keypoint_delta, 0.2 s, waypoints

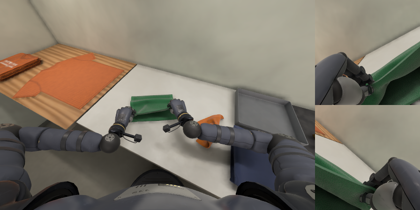R 73 499 379, -20 81 56, -15 -59 79, 0, tips 14 40 125, 22 51 126, 5 51 127, -12 47 122, -28 49 110. L -137 501 331, 13 81 57, -4 58 -81, 0, tips 15 -47 123, 22 -56 127, 5 -48 122, -12 -47 121, -28 -49 109. Base. Head 0 52. Camera 567, 0 78 62, 100 0 0

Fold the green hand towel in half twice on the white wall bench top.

R501448505498506489498508490t506540478i497477489m500487492l500500500 L496438511507509481508511482t505469481i497525488m500504498r500499501l500500499 B500500500 E496500
